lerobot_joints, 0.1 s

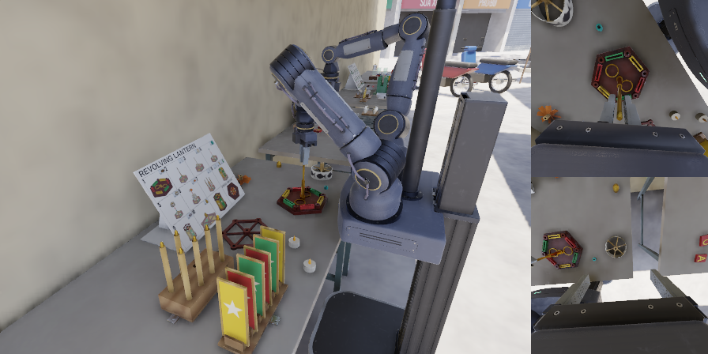R joints 11 -3 -1 105 -20 75 -7, 341 -352 1147, 0 0 -100, 0 -100 0, 110. L joints -16 47 38 105 -47 63 -57, 349 -58 1008, 0 0 -100, -69 73 0, 15. Torso joints 584. Base. Camera 8 988 1460, 40 -81 -43, -90 -43 -2
{"right_j1.pos": 10.9, "right_j2.pos": -3.3, "right_j3.pos": -1.0, "right_j4.pos": 105.3, "right_j5.pos": -20.4, "right_j6.pos": 74.6, "right_j7.pos": -7.0, "right_grip.pos": 100, "left_j1.pos": -15.5, "left_j2.pos": 47.2, "left_j3.pos": 38.5, "left_j4.pos": 104.6, "left_j5.pos": -46.6, "left_j6.pos": 62.8, "left_j7.pos": -56.8, "left_grip.pos": 14, "t1.pos": 584.4, "forward.pos": 0.0, "left.pos": 0.0, "turn_left.pos": 0.0}

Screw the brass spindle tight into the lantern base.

{"right_j1.pos": 10.9, "right_j2.pos": -3.3, "right_j3.pos": -1.0, "right_j4.pos": 105.3, "right_j5.pos": -20.4, "right_j6.pos": 74.7, "right_j7.pos": -7.0, "right_grip.pos": 100, "left_j1.pos": -19.1, "left_j2.pos": 45.4, "left_j3.pos": 33.3, "left_j4.pos": 104.7, "left_j5.pos": -42.9, "left_j6.pos": 60.4, "left_j7.pos": -34.1, "left_grip.pos": 14, "t1.pos": 584.2, "forward.pos": 0.1, "left.pos": -0.1, "turn_left.pos": 0.0}
